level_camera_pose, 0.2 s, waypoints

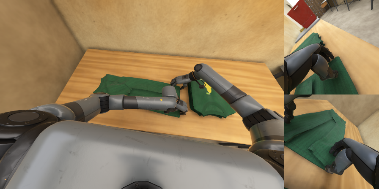R 277 638 399, -1 100 -1, -98 0 20, 44, tips 17 17 123, 26 77 125, 6 77 124, -15 77 121. L 241 640 204, -1 100 0, -98 -1 20, 43, tips 17 -17 123, 26 -77 125, 6 -76 124, -15 -77 121. Base. Head 9 62. Camera 671, 0 88 47, 100 0 0
R569659350499600499402500520044t500500500i500500500m500500500r500500500 L560660301499600500402499520043t500500500i500500500m500500500r500500500 B500500500 E500500

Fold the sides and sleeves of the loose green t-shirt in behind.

R570660350500600500402499520043r500501500 L560661301499600500402499520043 E500498
